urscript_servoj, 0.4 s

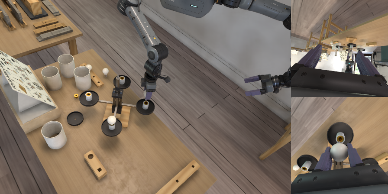R joints 87 0 -113 62 -69 8 -145, 545 -12 269, 0 -1 -100, 88 48 -1, 43. L joints 106 93 -129 83 -72 53 -6, 312 499 350, 7 -78 -62, 100 9 0, 94. Torso joints 561. Base. Camera 1275 128 1145, -62 -13 -77, -34 93 12
servoj([1.5228, 0.0082, -1.9748, 1.0822, -1.1976, 0.1398, -2.5349]) # right
rq_move(139) # right
servoj([1.8469, 1.6199, -2.2500, 1.4562, -1.2530, 0.9300, -0.1084]) # left
rq_move(1) # left
set_torso([0.561])
set_base([0.000, 0.000, 0.0000])

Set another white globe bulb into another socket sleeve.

servoj([1.5060, -0.0022, -1.9881, 1.0632, -1.1743, 0.1308, -2.5529]) # right
rq_move(166) # right
rq_move(0) # left
